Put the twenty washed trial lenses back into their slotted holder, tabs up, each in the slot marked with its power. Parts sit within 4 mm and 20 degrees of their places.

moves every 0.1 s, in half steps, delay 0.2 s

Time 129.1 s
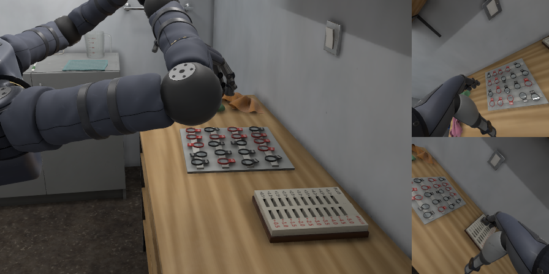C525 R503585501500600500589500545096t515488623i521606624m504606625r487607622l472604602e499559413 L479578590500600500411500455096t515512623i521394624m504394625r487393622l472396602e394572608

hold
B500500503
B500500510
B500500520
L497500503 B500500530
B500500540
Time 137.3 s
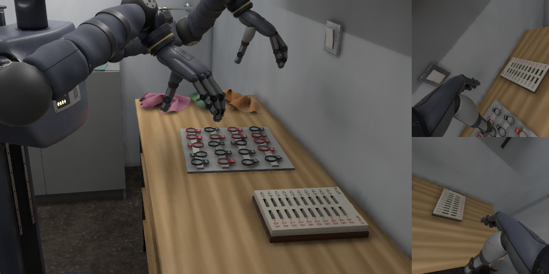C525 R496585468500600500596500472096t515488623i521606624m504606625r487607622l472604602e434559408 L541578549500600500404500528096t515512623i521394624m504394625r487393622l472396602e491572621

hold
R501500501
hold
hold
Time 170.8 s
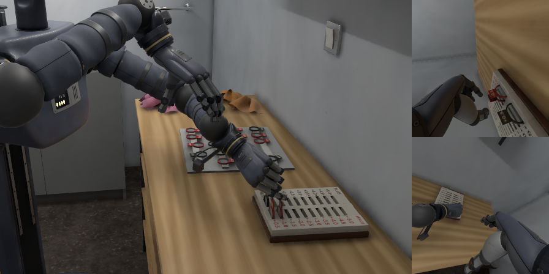C525 R496585468500600500596500471096t515488623i521606624m504606625r487607622l472604602e433559407 L549637487580560507489502599016t515475624i515431626m507457572r490459566l478460558e493615587

L479506581
L486512557500500506500
L491508528l501500501
hold
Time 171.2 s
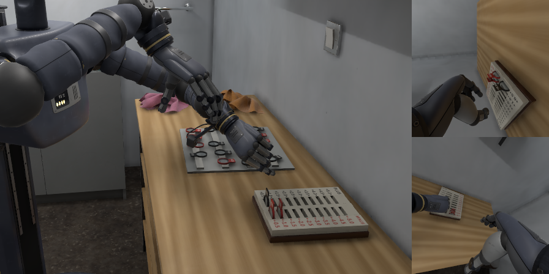C525 R496585468500600500596500471096t515488623i521606624m504606625r487607622l472604602e433559407 L544634505577563507490502599016t515475624i515431626m507457574r490460566l478461559e490614604

hold
hold
B500500501
B500500512
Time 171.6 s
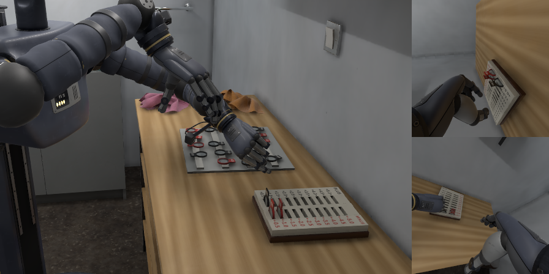C525 R496585468500600500596500471096t515488623i521606624m504606625r487607622l472604602e433559407 L543635507577564507490502599016t515475624i515431626m507457574r490459566l479461560e490614605

B500500529
R501500504 L501500504 B500500548
B500500559
L501500507 B500500562
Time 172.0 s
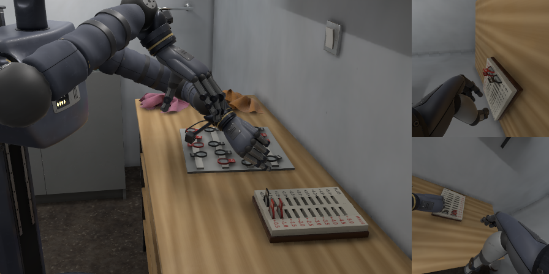C525 R501585476500600500598500479096t515488623i521606624m504606625r487607622l472604602e442559411 L544635519576564513482501598016t515475624i515431626m507457574r490459566l479461560e484614613

B500500556
B500500544
B500500527
L499500496
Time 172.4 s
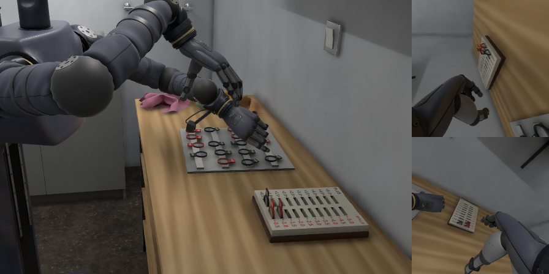C525 R509585497500600500600500495096t515488623i521606624m504606625r487607622l472604602e462559423 L545635546573564525466502594016t515475624i515431626m507457574r490459566l479461560e469614628

R499500496 L500500494
hold
hold
hold
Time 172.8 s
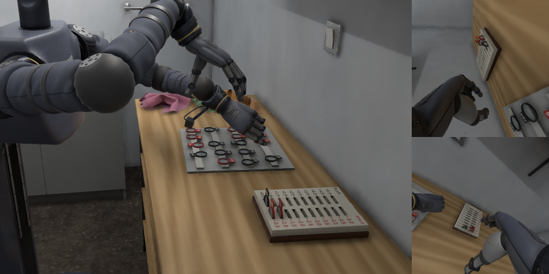C525 R509585498500600500600500497096t515488623i521606624m504606625r487607622l472604602e463559424 L544635548572564526464502593016t515475624i515431626m507457574r490459566l479461560e468614629

hold
hold
hold
L496502513499502504500
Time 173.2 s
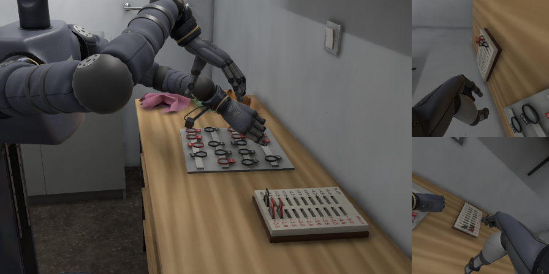C525 R509585498500600500600500497096t515488623i521606624m504606625r487607622l472604602e463559424 L544635548572564526464502593016t515475624i515431626m507457574r490459566l479461560e468614629

L490508533497506506500
L482514561497512508500
L473522581497518511500
L472524590496518513500
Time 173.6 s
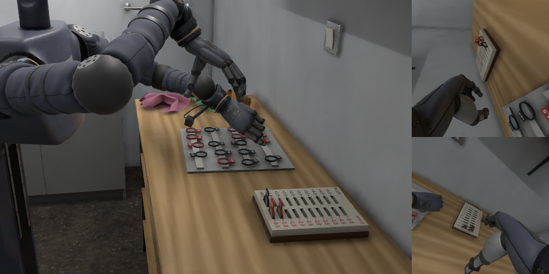C525 R509585498500600500600500497096t515488623i521606624m504606625r487607622l472604602e463559424 L542637555571567522469501595016t515475624i515431626m507457574r490459566l479461560e464612636

L472526590496518513500
L472526590497518511500
L472528590499520510500
L472528590499520513500
